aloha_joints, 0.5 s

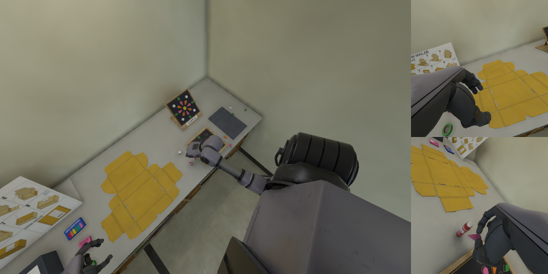R joints -17 0 117 13 -65 -22, 370 -234 865, 0 0 -100, 94 34 0, 4, tips 15 31 109, 22 55 110, 5 44 63, -12 42 56, -28 40 51. L joints -4 31 125 46 -75 16, 440 281 1013, -7 -34 -94, -98 18 1, 50, tips 15 -14 124, 23 -79 125, 5 -79 125, -11 -41 66, -27 -38 59. Torso joints 569. Base. Head -60 65. Camera 191 -53 1660, 21 -37 -90, -87 -50 0
[-0.078, 0.545, 2.174, 0.795, -1.311, 0.286, 0.52, 0.015, -0.014, 0.124, 0.023, -0.079, 0.125, 0.005, -0.079, 0.125, -0.011, -0.041, 0.066, -0.027, -0.038, 0.059, -0.305, -0.003, 2.039, 0.227, -1.131, -0.385, 0.04, 0.015, 0.031, 0.109, 0.022, 0.055, 0.110, 0.005, 0.044, 0.063, -0.012, 0.042, 0.056, -0.028, 0.040, 0.051, 0.569, 0.000, 0.000, 0.000, -1.050, 1.130]

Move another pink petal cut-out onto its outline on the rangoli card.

[-0.077, 0.542, 2.174, 0.793, -1.312, 0.285, 0.52, 0.015, -0.014, 0.124, 0.023, -0.078, 0.125, 0.005, -0.080, 0.125, -0.012, -0.040, 0.065, -0.027, -0.038, 0.059, -0.386, -0.102, 1.962, -0.291, -0.953, 0.322, 0.00, 0.016, 0.038, 0.106, 0.021, 0.048, 0.106, 0.005, 0.044, 0.063, -0.012, 0.042, 0.057, -0.027, 0.039, 0.052, 0.569, 0.000, 0.000, 0.000, -1.050, 1.130]
